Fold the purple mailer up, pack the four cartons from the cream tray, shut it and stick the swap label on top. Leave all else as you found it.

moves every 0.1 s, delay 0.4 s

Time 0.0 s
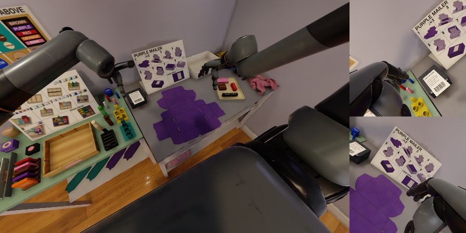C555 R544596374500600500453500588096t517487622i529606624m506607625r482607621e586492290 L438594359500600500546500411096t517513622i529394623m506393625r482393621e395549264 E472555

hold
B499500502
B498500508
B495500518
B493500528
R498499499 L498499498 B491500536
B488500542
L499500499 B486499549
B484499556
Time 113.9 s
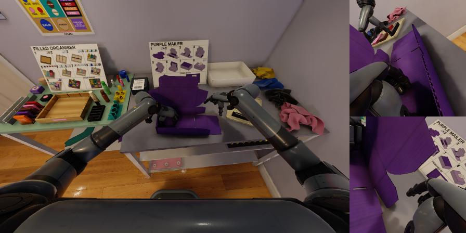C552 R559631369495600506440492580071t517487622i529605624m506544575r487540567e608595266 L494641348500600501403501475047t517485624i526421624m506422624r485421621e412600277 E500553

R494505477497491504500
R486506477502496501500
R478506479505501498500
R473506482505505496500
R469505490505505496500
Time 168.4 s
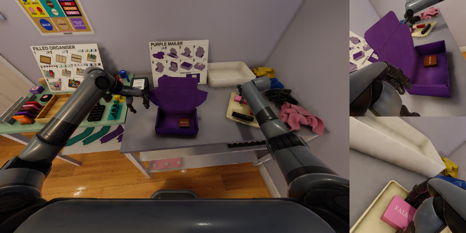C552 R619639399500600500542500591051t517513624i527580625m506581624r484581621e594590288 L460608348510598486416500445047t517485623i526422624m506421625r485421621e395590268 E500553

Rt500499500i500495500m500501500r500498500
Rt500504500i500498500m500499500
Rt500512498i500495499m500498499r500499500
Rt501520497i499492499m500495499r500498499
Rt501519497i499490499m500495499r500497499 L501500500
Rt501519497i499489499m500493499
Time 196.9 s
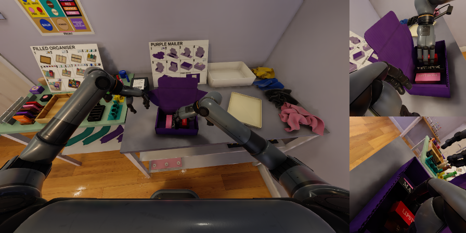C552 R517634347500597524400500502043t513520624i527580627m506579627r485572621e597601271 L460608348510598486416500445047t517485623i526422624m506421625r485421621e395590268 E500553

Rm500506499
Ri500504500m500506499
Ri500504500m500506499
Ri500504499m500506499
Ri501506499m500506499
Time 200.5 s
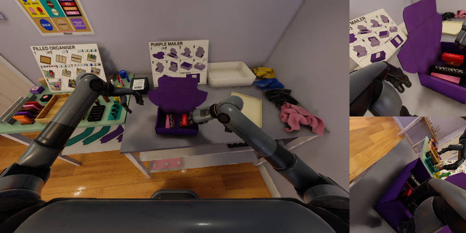C552 R533630341501594534400500503018t517530624i525565624m506564624r486562621e608599257 L451612354527594479440500420057t517490623i527417624m506416625r484417621e394592264 E500553

Rt500500499i500496500m500495500
Rt500500499i500496500m500500499
Ri500496500m500501499
hold
Rt501516495i499493497m500494498r500499500
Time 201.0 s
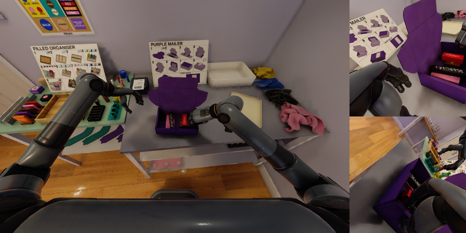C552 R533630341501594534400500503008t517534624i525559624m506558625r487557621e608599257 L451612354527594479440500420057t517490623i527417624m506416625r484417621e394592264 E500553

Rt504530487i499485493m500490496r500497499
Rt506540479i498478489m500487495r500495498 L503501512498496500500
Rr500494498 L507503533494490499500
Rt506537480 L515505539493487498500
Rm500488494 L524505528495489499500
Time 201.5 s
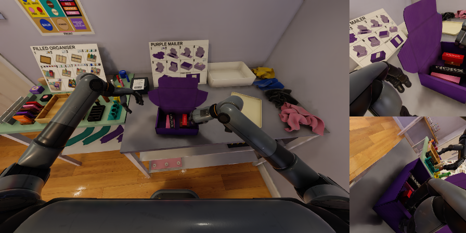C552 R533630341501594534400500503005t517535623i524556624m506557624r487557621e608599257 L451612354527594479440500420057t517490623i527417624m506416625r484417621e394592264 E500553

L525504509497494499500
L520502491
L512501481501499500500
L503501477
L502501475
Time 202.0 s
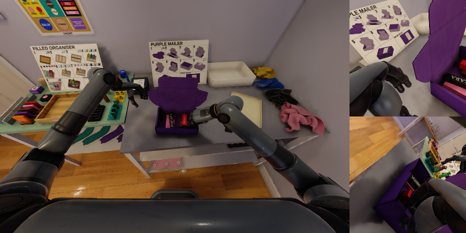C552 R533630341500594534400499503003t517536623i524556624m506556624r487556621e608599257 L459614368533591475454493412057t517490623i527417624m506416625r484417621e402592276 E500553

L507502474
L514502477
L521500481i500501500
L525499488
R500500501500501500500i499482491r501492497 L525499495i500502501
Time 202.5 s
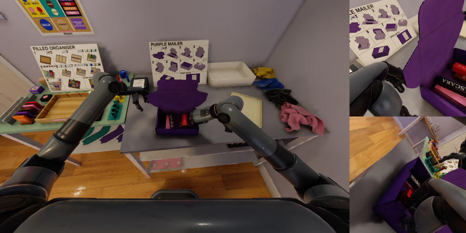C552 R533630341500594534400500503003t516536623i524555624m506556624r487557621e608599257 L463615357533591476455493411057t517490623i527416624m506416625r484417621e399596267 E500553

L511498500
Rt509539479i499483491r501491496 L487498503
R499499500 L469498504i500503500
L463496504
L472496502
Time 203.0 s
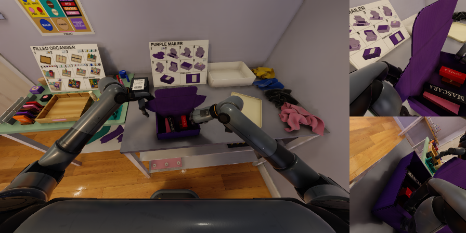C552 R533630341501594534400500502003t515535623i524553624m506556624r486559621e608599257 L474615350533591476455493411057t517490623i527415625m506416625r484417621e401598267 E500553

L488497501
hold
Li500501499
hold
R500500500 L499498502498499497500t500495500i500499500m500505500r500505500
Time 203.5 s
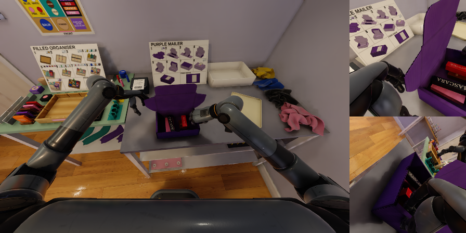C552 R533630341501594534400500502003t515535623i524554624m506556624r486558621e608599257 L460613352534591476455493411057t517490623i527417625m506416625r484417621e396595264 E500553

Rt510539479m500487493r501492497 L498496507495498491500
L496494511494497486500t500495500m500505500r500505500
L496493512493497485500t500496500m500505500r500505500
L495493512493497485500t500496500m500505500r500505500
L496494512493497485500t500496500
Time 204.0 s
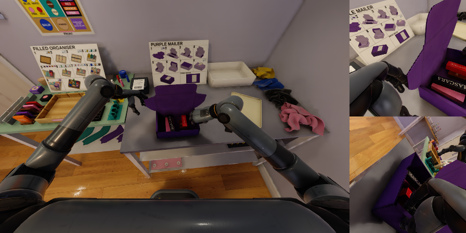C552 R533630341501594534400500503003t515535623i524554624m506556624r486558621e608599257 L460612353537589474455493411054t517488623i527416625m506419625r484419621e397595265 E500553

L496494511493497485500t500501500m500501500
L496494511493496485500t500491498i499507499m500503499
L496494511493496485500t500499500i500502500m500501500
L497494511493497485500t500499500i500505500
L497494511493497486500i500505500
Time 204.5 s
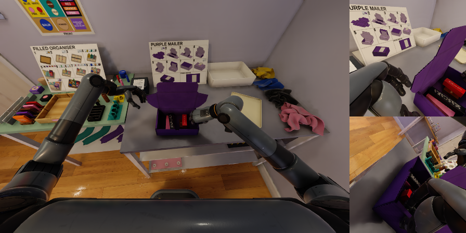C552 R533630341501594534400500503003t517536623i524555624m506556624r487556620e608599257 L459608359562571466458493409044t517482623i527416625m506426625r485426621e401597269 E500553

L497495511493497486500
L497495511493496485500t500497500i500502500m500501500
Rt508537480 L497495511493496485500t501482497i499508499m500505499
L498496508495498489500t500501500i500502500m500499500
L499498504498499495500m500498500
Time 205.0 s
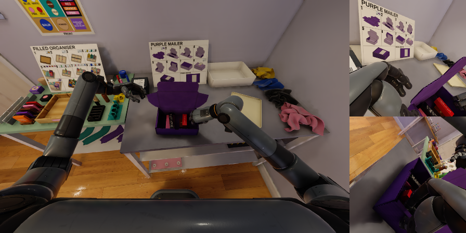C552 R533630341501594534400500503003t517536623i524555624m506556624r487556620e608599257 L457604365581546462462492408038t517480623i526423625m506427625r485426621e406598273 E500553

hold
hold
Li500499500
L506500497502500500500
L518500492507500500500
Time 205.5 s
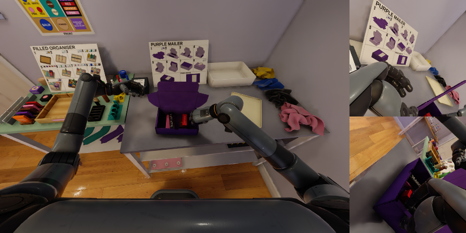C552 R533630341501594534400500503003t517536623i524555624m506556624r487556620e608599257 L457601369589526463464491407034t517478623i526427624m506427624r485426621e409599275 E500553

L527500491509500500500
L531500494506500500500
L532499497
L529500499
L525500499
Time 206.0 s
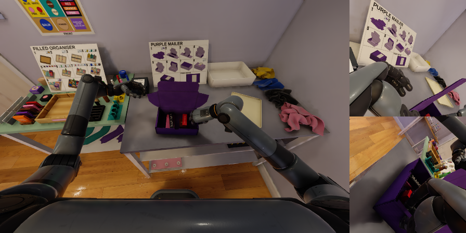C552 R533630341501594534400500503003t518536623i524555624m506556624r487556620e608599257 L462601367589528465464497407037t517480623i526426624m506426624r485426621e411603272 E500553

L522500498
L522500498
L522500499
L516500500
Rt506537481m500487493 L508500499
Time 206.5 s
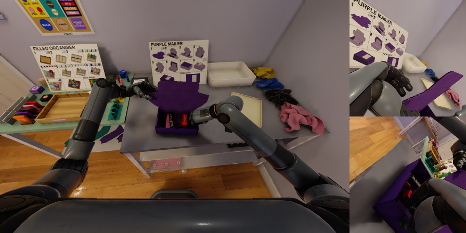C552 R533630341501594534400500503003t518536623i524555624m506556624r487555620e608599257 L477601366589530466464500407037t517480623i526426624m506426624r485426621e415605272 E500553

hold
hold
hold
Lt500496500i500504500m500505500r501506500
hold
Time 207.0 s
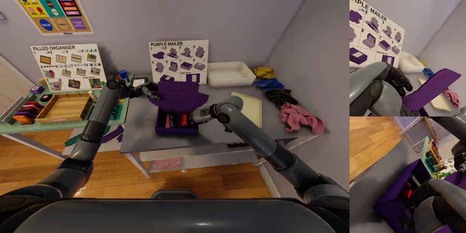C552 R533630341501594534400500503003t517536623i524555624m506555624r487555620e608599257 L485601365589530466464500407037t517480623i526426624m506426624r485426621e417607272 E500553

Lt500496500i500504500m500505500r501506500
Lt500497500i500504500m500505500r501506500
Lt500497500i500504500m500505500r501506500
Lt500497500i500504500m500505500r501506500
Lt500497500i500504500m500505500r501506500
Lt500497500i500504500m500505500r501506500
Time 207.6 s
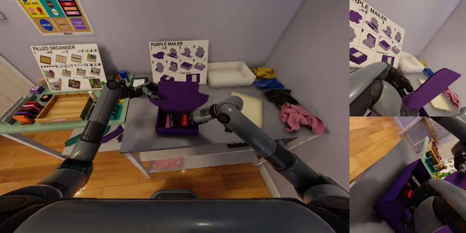C552 R533630341501594534400500503003t517536623i524555624m506556624r487555620e608599257 L485601365589530466464500407029t517476623i526430624m506432624r486433621e417607272 E500553

Lt500497500i500504500m500505500r501506499
Lt500496500i500504500m500505500r501506499
Lt500496500i500505500m500505500r500503500
Lt500496500i500505500m500505500r500500499
Lt500496500i500505500m500505500r500499500
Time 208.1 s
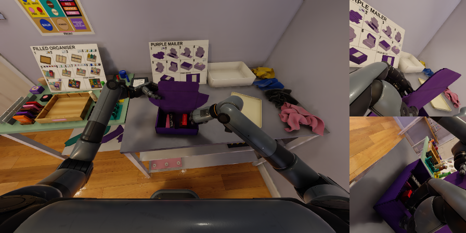C552 R533630341501594534400500503003t517536623i524555624m506556624r487555620e608599257 L485601365589530466464500407018t517472623i525437625m506440625r486442621e417607272 E500553

Lt500496500i500505500m500501500r500499500
L500500500t500496500i500505500
Lt500495499i500503499m500504499r500501500
Lt502483494i499509496m500508497r500503499
L501500500t503474488i499515492m500511494r500504498
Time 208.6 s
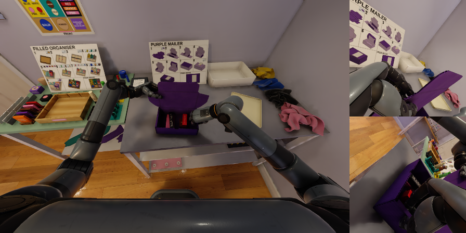C552 R533630341501594534400500503003t517536623i524555624m506556624r487555620e608599257 L485601365589530466464500407005t517467623i524444625m506446625r487444621e417607272 E500553

Lt503474488m500511494r500504498
Lt503474488i499515493m500512494
Lt504471486i499517492m500513494
Lt505467483i498519491m500515493
Rt506536481m500486492 Lt506465480i498521489m500516492r500503499
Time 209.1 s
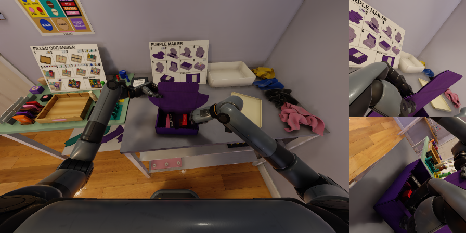C552 R533630341501594534400500503003t517536623i524555624m506556624r487555620e608599257 L485601366589530466464500407000t517462622i524447624m506446625r487447620e417607272 E500553

Lt503481492i499511495m500508496r500501499
Lt500501500i500499500m500500499r500499500
Li500499500m500499500
Lt500501500i500498500m500498500r500498500
Lt500501500i500498500m500498500r500497500
Lt500502500i500497500m500497500r500497500
Lt500509500i501489500m500489500r499490501
Lt500514500i501485500m500485499r499486501
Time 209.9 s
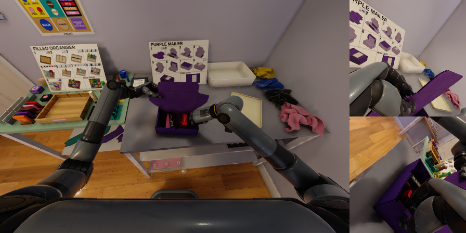C552 R533630341501594534400500503003t517536623i524555624m506555624r487555620e608599257 L486601365589529466464501407002t517465623i524446624m506445625r487446620e417607272 E500553

Lt500512501i501486501m500487500r499486501
Lt500506501
Lm500497500
L499500500
hold
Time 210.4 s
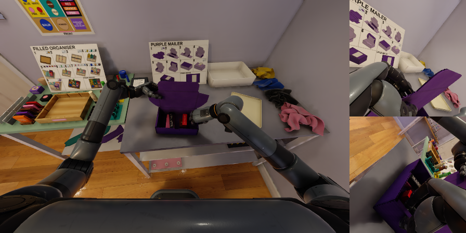C552 R533630341501594534400500503003t517536623i524555624m506555624r487555620e608599257 L486601365589530466464500407025t517475623i525433624m506433624r486434621e417607272 E500553

hold
hold
hold
L493500500
L479500501
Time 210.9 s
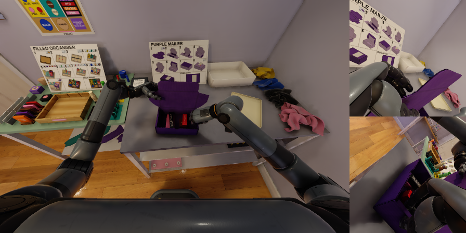C552 R533630341501594534400500503003t517536623i524555624m506555624r487555620e608599257 L485601365589530466464500407034t517478624i526428625m506428624r485428621e417606272 E500553

L468499502
L465499502
L469500498502502503500
L476500491504504509500
L484500486506506513500
L490499483507507515500
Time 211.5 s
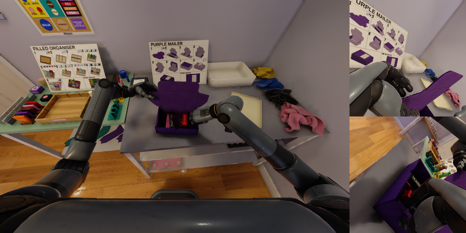C552 R533630341501594534400500503003t517536623i524555624m506555624r487555620e608599257 L473601366589530466464500407034t517478624i526428625m506428624r485428621e414605271 E500553

L494500482508507516500
L495501482508507516500
L497501483508508515500
L499501485509509513500i500502499
L501503487510509512500i500503499
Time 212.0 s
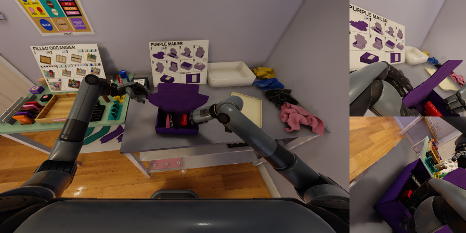C552 R533630341501594534400500503003t517536623i524555624m506555624r487556620e608599257 L464602359576554462455501411035t517478624i526427625m506428624r485428621e406601269 E500553

L502504488511510512500
L503504488511511511500
L504505489511511510500i500503500
L505505490512511510500i500503500
L506506490512511509500
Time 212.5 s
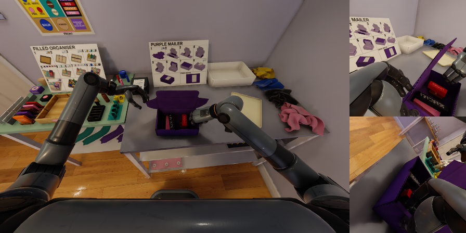C552 R533630341501594534400500502003t517536623i524555624m506556624r487556620e608599257 L463604351553577465440504420035t517478624i526427624m506428624r485428621e400597267 E500553

L506506490511512509500
L506506490511512509500
Rt507537481i499484492m500485492 L506506491512511509500i500499500
L506507490512511509500
L506507490511512510500i500497501
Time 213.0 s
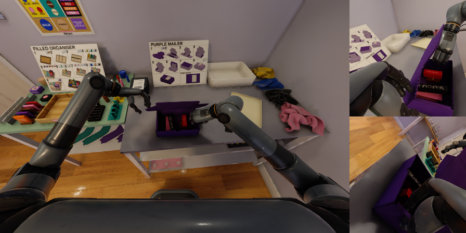C552 R533630341501594534400500502003t516535623i524554623m506556624r487557621e608599257 L465607346531592475424508435033t517478624i526430624m506428624r485428621e398596266 E500553

L506507490511512509500i500497501
L506509490511512508500i500496501
L507513490511512508500
Rt509538481i499486494r501491496 L509515492511513508500i501494502
L511517493511514507500i501492502
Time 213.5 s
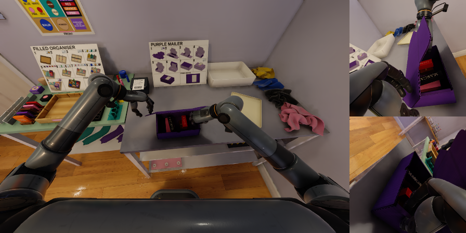C552 R533630341501594534400500502003t515534623i524553623m506556624r486558621e608599257 L467610342510599494411506455032t517478624i526431624m506428624r485428621e396594264 E500553

L512518495510514506500i501488503
R498499501t511539480i499488494r501491496 L513521496509514505500i501483504
L513524497507513503500i502478505
R499499501i499491495m500486492r501490496 L513518500507512502500i502481503
Rt513542479i500493496r501490496 L513516500507511502500i502482502
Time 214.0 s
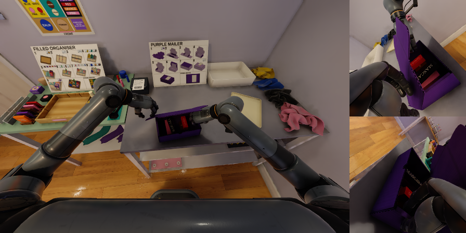C552 R533630342501593536400500502004t514533623i524552623m506555624r486559621e608599257 L470612341499599517403503478028t517478624i525441621m506428624r485428621e395594264 E500553

Rt514542479i500495498 L512514501507511502500
L510514499504509501500i502482502
L507513498i502479502
Rt515542478r501490496 Li502476502
L505511496498501501500i502474501
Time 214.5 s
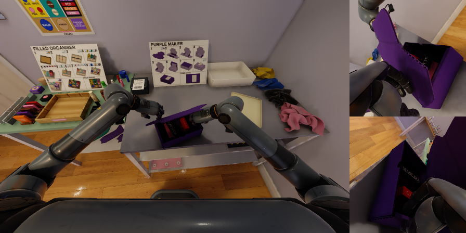C552 R534630341500594535400500501004t512531624i524548621m506556624r486562621e609599257 L476618342500594533400500500031t517478624i525434624m506428624r485428621e397595264 E500553

Li503473501
Rt516543478r500491496 L504509497i503472501
L503505502i502476500
Rt517544478i500497499 L502501504
L502498505
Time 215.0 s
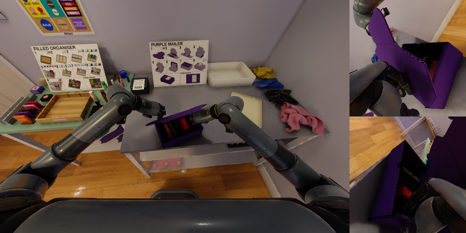C552 R534630341500594535400500501005t512531624i524548622m506556624r486563621e609598257 L478619343502594535400501503033t517478624i526430625m506428624r485428621e397595264 E500553

L501496506i501487500
R498499502t518544477i500497498r500491496 L499494507i501493500
L498494509499500500500i500497500
L497495511i500501500
Ri500495497m500484491r500493497 L496496512498500500500i500505500
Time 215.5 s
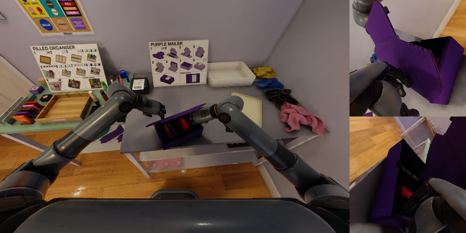C552 R533630341500594534400500500005t513531624i524548622m506556624r486563620e608598257 L477618345501594534400500504041t517478624i527414625m506428624r485428621e397594267 E500553

L496496512i499507500
Rt514541478i499491497 L496495514497499499500i499509499
L496495515496497499500i499509499
Ri499489495m500483490 L497495517495496500500i499508499
L498495518494494500500i499506500
